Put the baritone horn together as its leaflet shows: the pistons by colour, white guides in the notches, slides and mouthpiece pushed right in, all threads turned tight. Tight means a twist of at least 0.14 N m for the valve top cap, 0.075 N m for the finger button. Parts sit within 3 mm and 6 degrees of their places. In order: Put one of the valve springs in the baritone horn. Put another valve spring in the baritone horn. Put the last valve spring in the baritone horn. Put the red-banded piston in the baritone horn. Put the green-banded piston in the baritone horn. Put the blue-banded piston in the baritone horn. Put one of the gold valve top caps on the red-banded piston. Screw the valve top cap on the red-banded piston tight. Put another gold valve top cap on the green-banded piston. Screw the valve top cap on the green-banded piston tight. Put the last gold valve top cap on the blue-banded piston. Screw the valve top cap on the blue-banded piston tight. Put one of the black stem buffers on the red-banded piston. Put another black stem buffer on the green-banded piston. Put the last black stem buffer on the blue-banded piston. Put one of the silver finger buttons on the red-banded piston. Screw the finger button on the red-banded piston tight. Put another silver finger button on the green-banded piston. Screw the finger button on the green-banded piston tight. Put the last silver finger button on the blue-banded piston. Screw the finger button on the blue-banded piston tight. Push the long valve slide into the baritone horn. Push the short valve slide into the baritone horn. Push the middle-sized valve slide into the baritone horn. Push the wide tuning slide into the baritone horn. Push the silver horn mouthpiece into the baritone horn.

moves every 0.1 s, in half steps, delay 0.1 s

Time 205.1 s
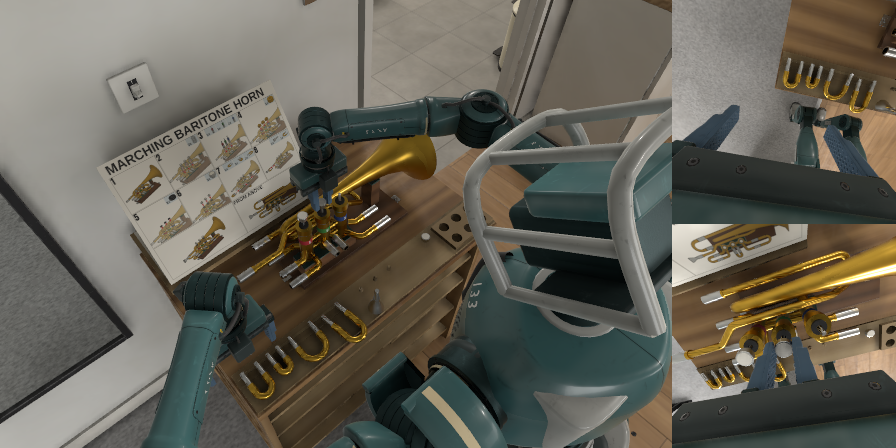C552 R484708423499600499587501550022e560653426 L455700332500600500577500564110e453647257

R500502500500624500500
R500502500500622500500
R500502500500622500500
R500502500500622500500
R500502500500622500500
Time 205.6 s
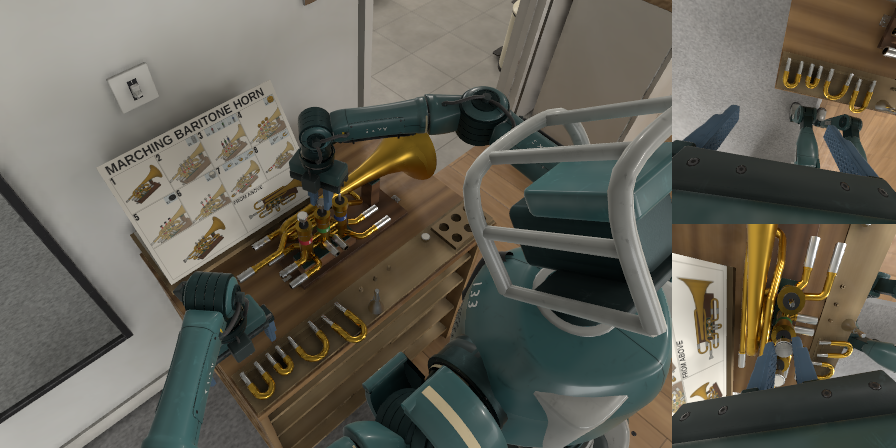C552 R484709423499600499585501447022e560651425 L455700332500600500577500564110e453647257

R500502500500620500500
R500502500500622500500
R500502500500622500500
R500502500500622500500
R500502500500622500500e499484496
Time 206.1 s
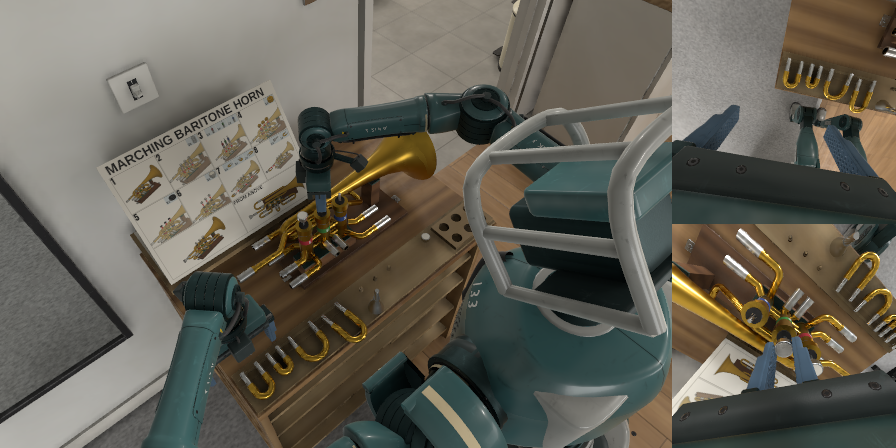C552 R484709423499600499492499400022e560650425 L455700332500600500577500564110e453647257

R500502500500622500500
R500500500500620500500
R500500500500620500500
R500500500500622500500
R500500500500622500500
